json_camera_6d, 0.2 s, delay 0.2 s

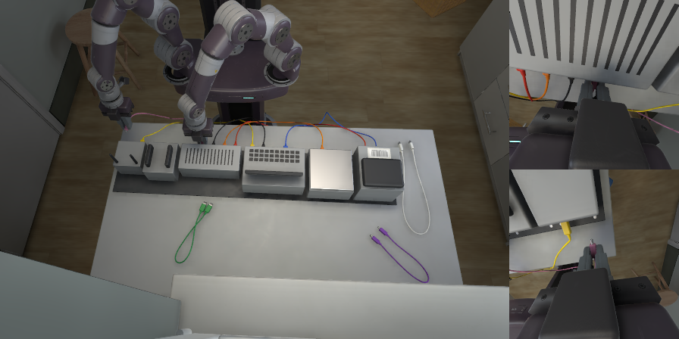R -458 -161 1234, 1 51 86, -100 -5 4, 10. L -188 -104 1249, 1 40 92, -100 -4 3, 10. Base. Camera 1139, -2 -41 -91
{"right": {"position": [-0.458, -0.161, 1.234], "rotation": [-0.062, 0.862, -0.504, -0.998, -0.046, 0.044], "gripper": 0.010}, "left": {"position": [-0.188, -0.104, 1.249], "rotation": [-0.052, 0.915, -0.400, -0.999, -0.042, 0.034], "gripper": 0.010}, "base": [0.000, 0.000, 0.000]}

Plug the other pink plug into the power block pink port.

{"right": {"position": [-0.458, -0.162, 1.234], "rotation": [-0.062, 0.862, -0.503, -0.998, -0.046, 0.044], "gripper": 0.006}, "left": {"position": [-0.188, -0.093, 1.244], "rotation": [-0.052, 0.914, -0.402, -0.999, -0.042, 0.034], "gripper": 0.006}, "base": [0.000, 0.000, 0.000]}
